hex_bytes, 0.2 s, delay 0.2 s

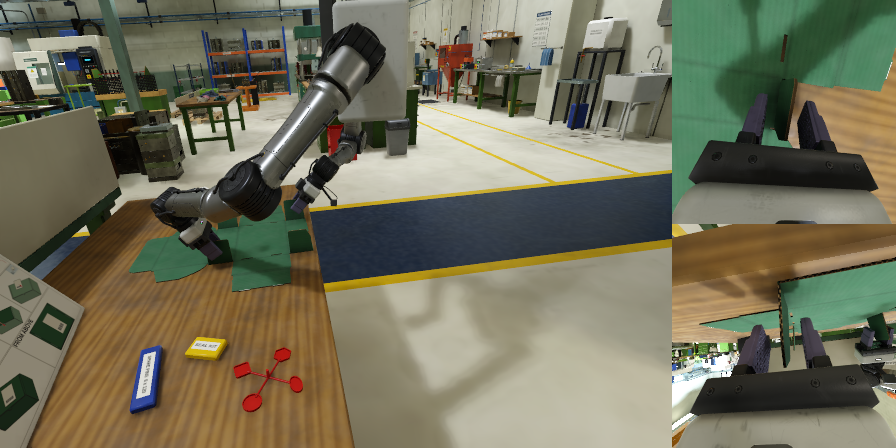R -171 480 1191, -67 73 -12, 18 0 -98, 40. L -374 481 893, 49 86 9, 18 0 -98, 40. Base. Camera 1332, -2 43 90, 100 6 0

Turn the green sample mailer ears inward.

800800800800800800930800800800800800800930800800800
